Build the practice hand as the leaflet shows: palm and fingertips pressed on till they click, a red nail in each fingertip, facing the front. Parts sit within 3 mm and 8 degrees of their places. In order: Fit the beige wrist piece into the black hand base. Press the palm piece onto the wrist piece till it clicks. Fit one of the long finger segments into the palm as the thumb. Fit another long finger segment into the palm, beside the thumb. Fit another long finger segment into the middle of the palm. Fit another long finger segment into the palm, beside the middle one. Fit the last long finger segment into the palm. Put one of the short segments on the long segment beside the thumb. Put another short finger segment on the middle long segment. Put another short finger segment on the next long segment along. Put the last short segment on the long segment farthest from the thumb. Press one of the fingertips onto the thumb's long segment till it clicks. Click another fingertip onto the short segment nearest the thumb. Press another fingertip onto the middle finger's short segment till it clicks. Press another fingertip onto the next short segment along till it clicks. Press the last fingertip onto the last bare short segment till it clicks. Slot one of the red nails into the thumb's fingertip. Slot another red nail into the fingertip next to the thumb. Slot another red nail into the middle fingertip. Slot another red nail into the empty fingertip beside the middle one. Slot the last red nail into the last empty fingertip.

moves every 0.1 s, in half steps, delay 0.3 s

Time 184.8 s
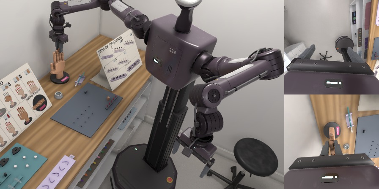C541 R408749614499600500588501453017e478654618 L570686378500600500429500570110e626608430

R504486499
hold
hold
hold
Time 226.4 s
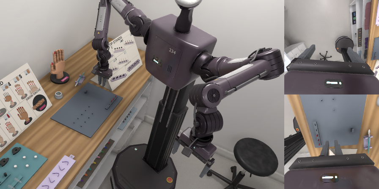C541 R484774568500600500410500543018e478645616 L570686378500600500429500570110e625608430

R527532491
R511524496498498500500
R504516499
R500508502500500500500
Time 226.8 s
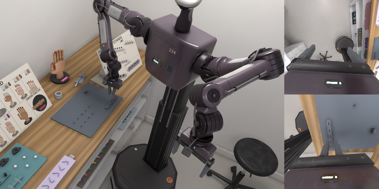C541 R499785562500600500409500542018e473662613 L570686378500600500429500570110e625608430

hold
hold
hold
hold
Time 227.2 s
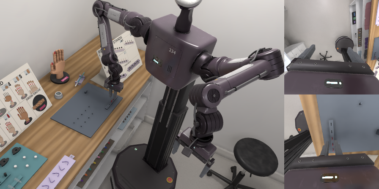C541 R500789561500600499409500542018e473667613 L570686378500600500429500570110e625608430

hold
R498500502
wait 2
R500500502
hold
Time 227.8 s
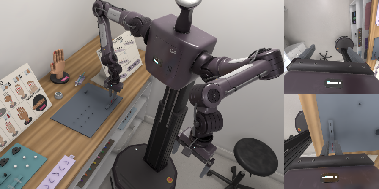C541 R500789561500600499409500542018e473666613 L570686378500600500429500570110e625608430

hold
R502510502
R502524502
R503530504
R502526502
R502520502
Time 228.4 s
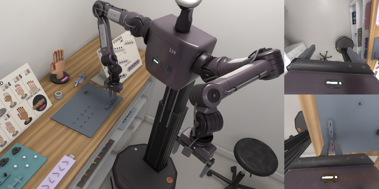C541 R500791561500600500409500542018e473667612 L570686378500600500429500570110e625608430

R502514502
R500506502
R500502502
hold
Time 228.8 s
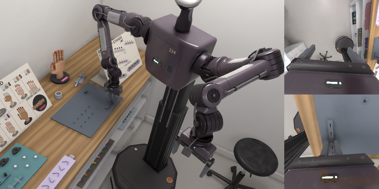C541 R500796561500600499409500542018e473672611 L570686378500600500429500570110e625608430

R502500502500500500482
hold
hold
hold
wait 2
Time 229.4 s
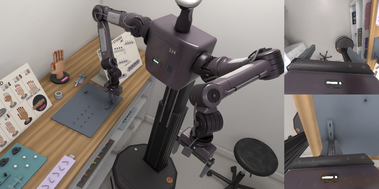C541 R500797562500600500409500542018e473673611 L570686378500600500429500570110e625608430

hold
hold
R502478502
R498456502
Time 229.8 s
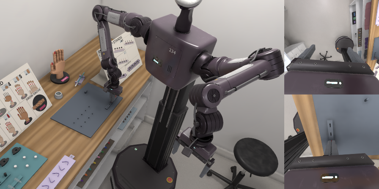C541 R500797562500600500409500542001e473673611 L570686378500600500429500570110e625608430

R489430506500502500500
R474410513
R452404525
R430408538500502500500e538380519
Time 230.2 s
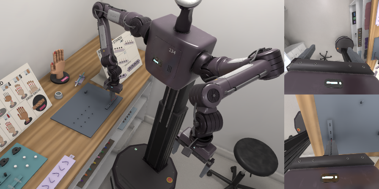C541 R499790562500600500409500542001e473669612 L570686378500600500429500570110e625608430

R415418546e552390519
R406428550500502500500
R400436553500504500500
R398442552
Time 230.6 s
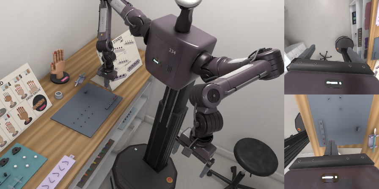C541 R489772567500600500410500543001e478645616 L570686378500600500429500570110e625608430

R394446553500502500500
R392450555
R394452554500502500500
R396450554e496502499
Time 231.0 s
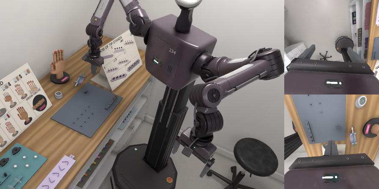C541 R464756579500600500411500545001e489628618 L570686378500600500429500570110e625608430

R396450554500502502500e487510498
R394452554500504502500
R396456554
R400460551
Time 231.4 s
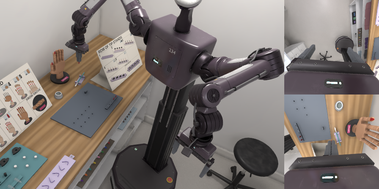C541 R440745591500600499411500546001e491625617 L570686378500600500429500570110e625608430

R413470545
R428482538500502500500
R452498527
R475510519
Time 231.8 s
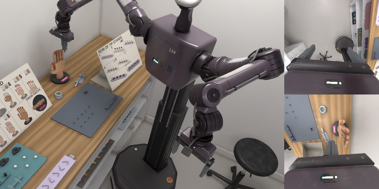C541 R416735603500600499412500548001e484628614 L570686378500600500429500570110e625608430

R492512510
R500510502
hold
hold
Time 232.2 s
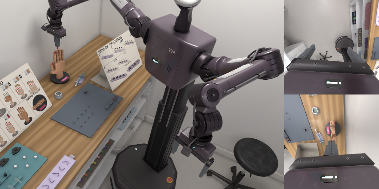C541 R407736608501600499413501548001e476635611 L570686378500600500429500570110e626608430

hold
hold
hold
hold
R506498499
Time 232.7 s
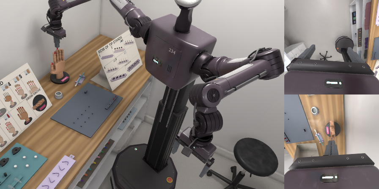C541 R406737608500600499413501548001e476636611 L570686378500600500429500570110e626608430

hold
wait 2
R506502501
R506506501502500502500
R504508499
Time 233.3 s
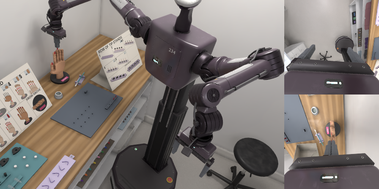C541 R406737608500600499413500548001e476636611 L570686378500600500429500570110e626608430

R502510502
R502508502
R500506502
R500504502
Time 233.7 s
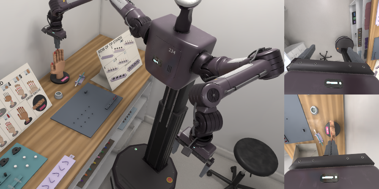C541 R407739608500600500413500548001e476636611 L570686378500600500429500570110e626608430

R504506501
R504506501
R504504499
R506504499
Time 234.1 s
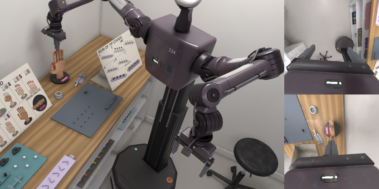C541 R406741608500600500413500548001e475638611 L570686378500600500429500570110e626608430

R506504499
hold
hold
R504498501
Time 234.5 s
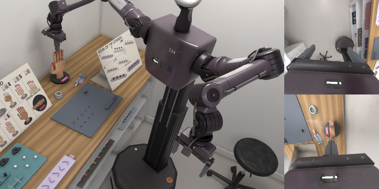C541 R406743608500600500413499548001e475639611 L570686378500600500429500570110e626608430

hold
R504498501500500500517
hold
hold
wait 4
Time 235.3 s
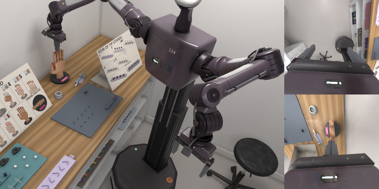C541 R406743608500600500413500548001e474639611 L570686378500600500429500570110e626608430

hold
R506480499
R509464496
R525464491
R548478483
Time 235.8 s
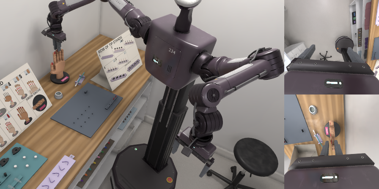C541 R406743608500600500413500548018e474639611 L570686378500600500429500570110e626608430

R574500472
R597520461500498500500
R608536457
R612546455498498500500
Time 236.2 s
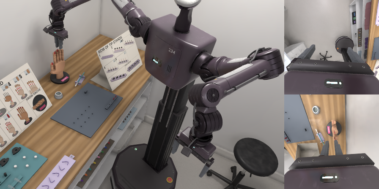C541 R409737607500600500413499549018e479632612 L570686378500600500429500570110e626608430

R612552455
R610554455500498498500e512504512
R608554455500496498500
R608556455
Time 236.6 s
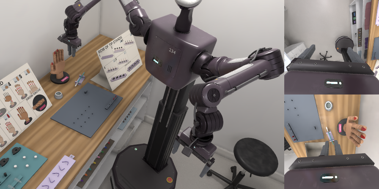C541 R430743598499600501412499548018e488626616 L570686378500600500429500570110e626608430

R610556457500498500500
R608554457500496500500
R608556457
R608558457498498500500
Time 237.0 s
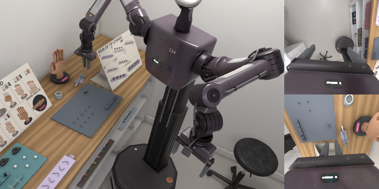C541 R455756588500600500411500546018e489627618 L570686378500600500429500570110e625608430

R604560458498498500500
R599560461500498500500
R584554468500498500500
R567548475
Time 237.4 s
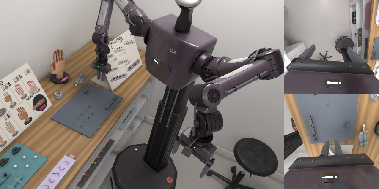C541 R479769578500600500410500544018e482636617 L570686378500600500429500570110e625608430

R544540484
R525534491
R512524498
R504516501
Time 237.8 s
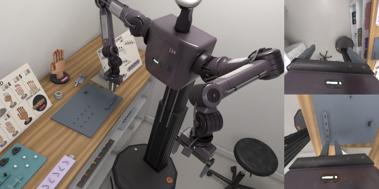C541 R500783569500600500410500543018e475655615 L570686378500600500429500570110e625608430

R500508502
R500502502
hold
hold
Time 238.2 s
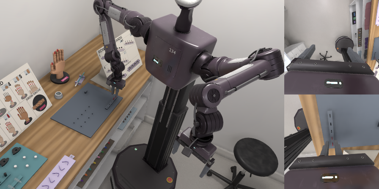C541 R503788568500600500410500543018e474663614 L570686378500600500429500570110e625608430

hold
hold
R498500502
hold
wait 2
